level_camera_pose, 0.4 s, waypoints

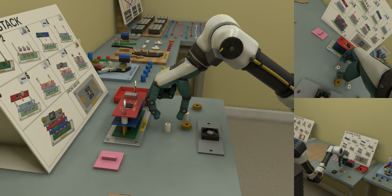R 62 323 656, 0 100 0, -99 0 15, 39, tips 16 20 125, 24 74 125, 7 74 126, -10 40 66, -22 39 60. Base. Camera 372, 1 40 92, 100 -3 0
R515581414500600500401500515039t500500500i500500500m500500500r500500500l500500500 B500500500

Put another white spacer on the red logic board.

R516586414500600500401500516027t499506500i500495500m500493500
